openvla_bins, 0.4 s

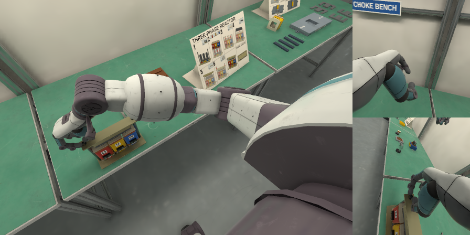R -336 91 620, 0 55 83, -100 8 -5, 0, tips 13 47 134, 35 66 135, 9 56 87. L -790 20 413, 12 -24 96, 84 54 2, 18, tips 24 -31 134, 25 -86 135, 8 -54 93. Base. Camera 1500, 0 -55 -83

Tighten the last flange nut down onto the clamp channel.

128 128 128 128 128 128 1 132 127 127 125 130 128 128 128 128 128 128 128 128 128 128 40 128 128 128 128 128 128 128 128 128 128 128 128
